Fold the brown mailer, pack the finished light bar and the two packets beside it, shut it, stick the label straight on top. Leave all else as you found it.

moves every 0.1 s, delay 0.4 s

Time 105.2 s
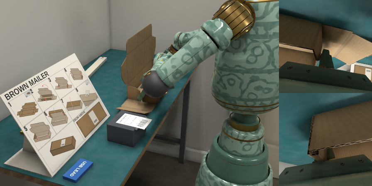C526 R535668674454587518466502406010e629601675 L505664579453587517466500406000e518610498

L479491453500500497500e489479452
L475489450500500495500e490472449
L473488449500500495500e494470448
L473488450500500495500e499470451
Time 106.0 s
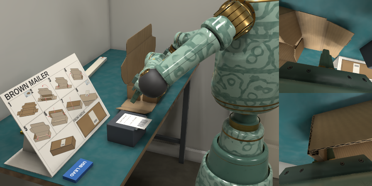C526 R535668674454587518466502406009e629601675 L495659559458589517466502406000e515600478

L499522498
L500515500
L501508501
L500503500
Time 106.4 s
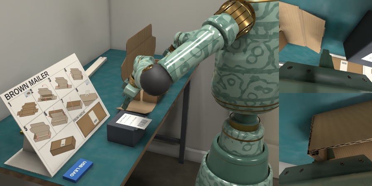C526 R535668674454587518466502406009e629601675 L488659545462591517465503406000e517593465

L500501500
hold
hold
L502499507502499499500
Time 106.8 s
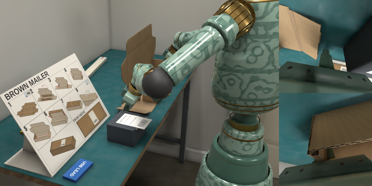C526 R535668674454587518466502406009e629601675 L488666544463591517465504406000e518595466

L505497513506499498500
L505493513510500497500
L504489510513500497500
L504481511518499496500
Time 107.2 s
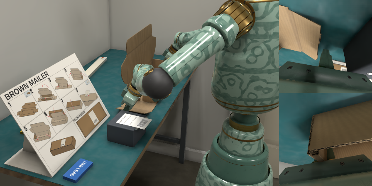C526 R535668674454587518466502406009e629601675 L488667544463591517466504406000e518596466

L505473514521499495524
L506469519524499495500
L509471524525499495540
L511478529523498496531
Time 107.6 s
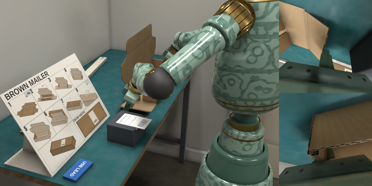C526 R535668674454587518466502406010e629601675 L490663549466589531467520408000e519595464

L512486532518498497534
L513494535513499497500
L513499536510500498500e500521520
R500504500 L513501535507500498500e499520522
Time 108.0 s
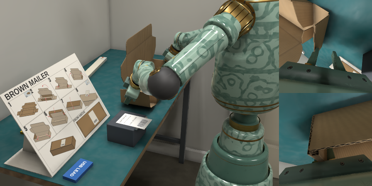C526 R535668674454587518466502406010e629601675 L493651558471576558471551419053e522591457

L513501533505500498497
L512499529504500498500
L510498526503501499489
L509501523497501501500
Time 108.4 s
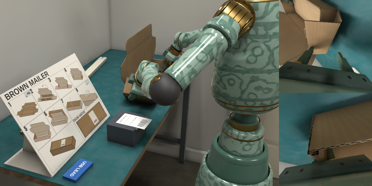C526 R535668674454587518466502406010e629601675 L498649574472564571475567430076e523601464

L508506521490500504494
L506511516482500507500
L504514510476500509496
L502515505474500509500e491503543
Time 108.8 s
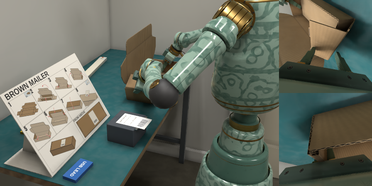C526 R535668674454587518466502406010e629601675 L502648584474562574476570433065e523606470

L502517505474501509493
L500518503474501509500
L500520503475501508484
L499521499480500507500
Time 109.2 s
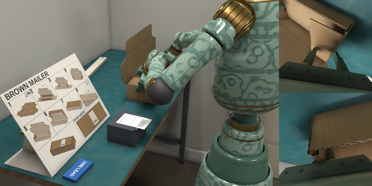C526 R535668674454587518466502406010e629601675 L504652589466576555470546416055e521610484

L501523499488501504490
L500519497495500501486
L500513497499500499482
L499510495
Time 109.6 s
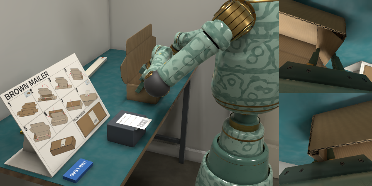C526 R536668675454587518466502406010e629601675 L504658589455586524466508406037e520612502

L499510494500500499490e498499494
L499510496500499499491
L499510497
L500512498
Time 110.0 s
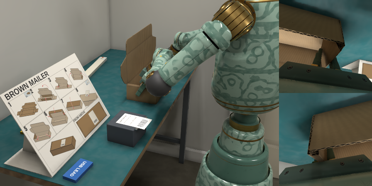C526 R536668675454587518466502406010e629601675 L503662587452586517466500406020e521613506

L500514499
L500515499
L500513499
L500511499499500499496
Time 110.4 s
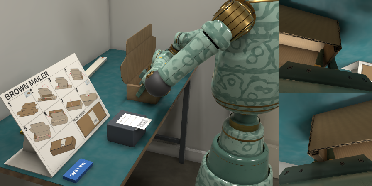C526 R536668675454587518465502406010e629601675 L503664586452586517466500406012e520613504

L500509499499500499490
L500509499500500500500
L500508500500500500497
hold
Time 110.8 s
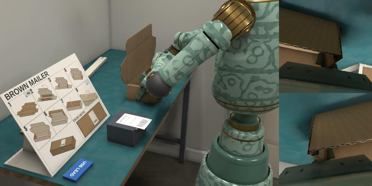C526 R536668675454587518465502406010e629601675 L503666586453586517466500406012e521613504

hold
hold
hold
hold
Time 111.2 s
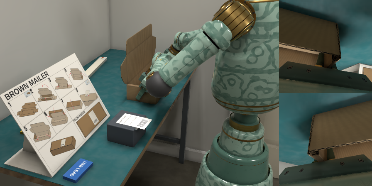C526 R536668675454587518466502406010e629601675 L503667585453587517466500406009e521613504

hold
L500511500
L500514499
L499517499
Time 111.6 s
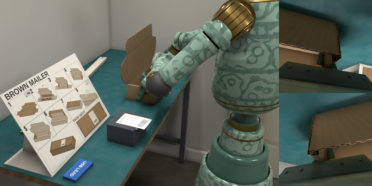C526 R536668675454587518466502406010e629601675 L503667585453587517466500406009e521613504

L499519498
L499519498500500500505
hold
hold
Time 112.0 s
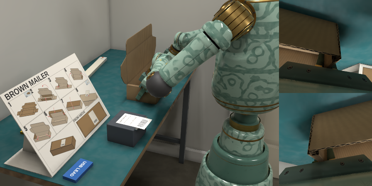C526 R536668675454587518466502406010e629601675 L503667585453587517466500406009e521613504

hold
hold
hold
R499502499501500500519 L498509497499500502500
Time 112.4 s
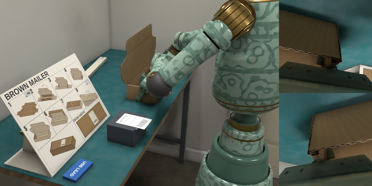C526 R536668675454587518465502406010e629601675 L503668585455588517466500406009e521613504

R499497499 L498504496498500503519
R499483499 L498501497
R500467500502500501500 L498497497
R501453501 L498485498e496495500
R503445504500499499507 L499472499e493492499
R512443511500493495500 L500461500e492491501
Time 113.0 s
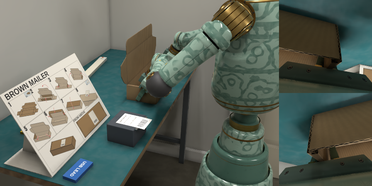C526 R535668674454587518466502406029e629601675 L503668585454588516465499406014e521614504

R522444518500487490510 L500458499500499500518e493491503
R530445525500483486500 L501461499499499497500e492491505
R533445528499480485509 L503466499498500494540
R535446530499479484500 L505474498497500490532
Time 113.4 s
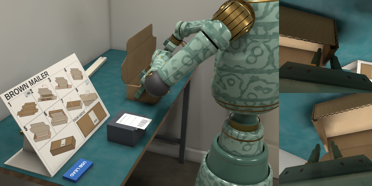C526 R536651675454587519466503406036e631594679 L502662584453587515466498406028e520612504

R536445530499479484510 L506481497496499487535
R536445530499479484500 L506485496496499486500
R535446529499480484507 L506487497496499487500
R532450527499481485500 L504492498498500491500
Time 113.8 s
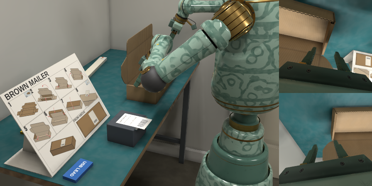C526 R546628684465593511488507401055e637578685 L503646584456589514466498406075e517608505

R528456524499483487503
R521467518500487491500
R515477512500491493500
R509486507
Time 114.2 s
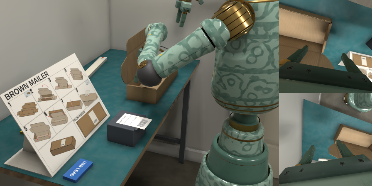C526 R561605696484599502518505402072e639567687 L505639583472596509467500406110e513604508

R504492504500498498500
R502497502500499499500
R501499500
hold
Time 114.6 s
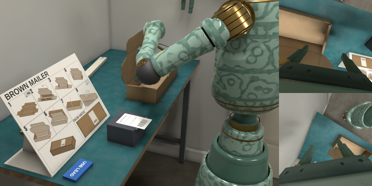C526 R570591704497600500537501407075e636561688 L506638583476597509466501406110e513603508

hold
B501500502
B502499509
B504498519
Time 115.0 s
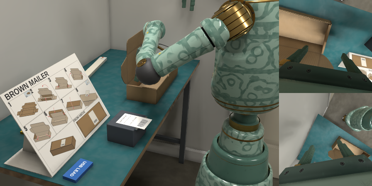C526 R571589705499600500539500408075e636560688 L506638583476597509466500406110e513603508

B507496530
B509495540
B511495549
B513494557
B515493565
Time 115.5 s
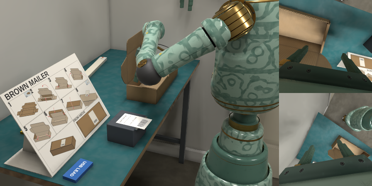C526 R566589705499600500541500409075e631560689 L505638581476597509469500405110e513603506

B517492572
B518492577
B519492581
B520491583
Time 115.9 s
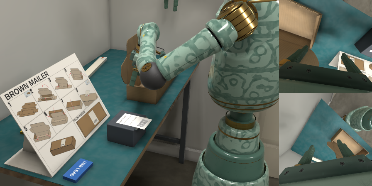C526 R543589700499600500553500415075e609560694 L498638569475597505482501402110e517603496

B520491584
B519491584
B519492583
B519492580
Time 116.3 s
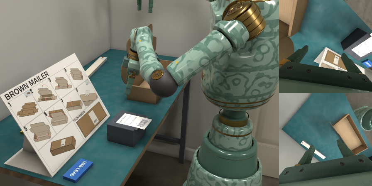C526 R506589687499600500570500429075e573560695 L491638549474597500504500400110e525603481

B518492575
B516492569
B514493562
B513494555
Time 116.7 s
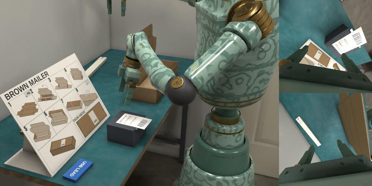C526 R470589663500600499585500448075e533560686 L489638525475597493527501404110e539603468

B511495547
B508496537
B506497526
B504498516
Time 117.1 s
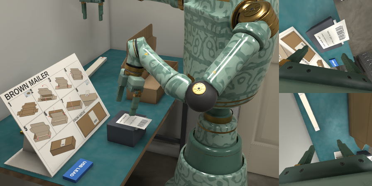C526 R445589636500600499594500466075e502560672 L492638506477597489546501411110e552603460

hold
hold
hold
hold
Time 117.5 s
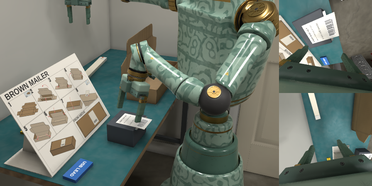C526 R434589620500600500597500477075e487560662 L495638495478597486556501417110e559603456

hold
R502509512
R504519525
R506530539
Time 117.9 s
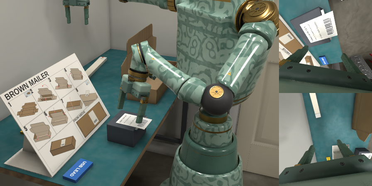C526 R433589618500600499598500478075e485560661 L495638494479597486557501418110e560603456

R507537548
R507541552
R506541552
R505544550
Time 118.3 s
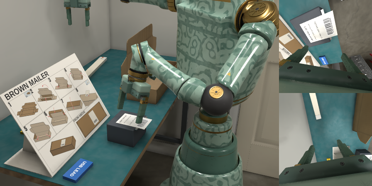C526 R434593623500600500598500478075e488561664 L495638494479597486557501418110e560603456

R504547548
R502550545500501500500
R501551543
R501552541
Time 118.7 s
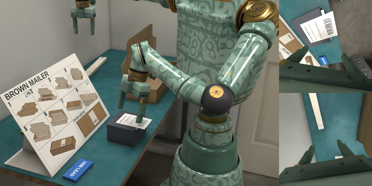C526 R436609643500600499598500478075e501560675 L495638494478597486557501418110e560603456

R501551538
R500548529
R500543519
R500535508
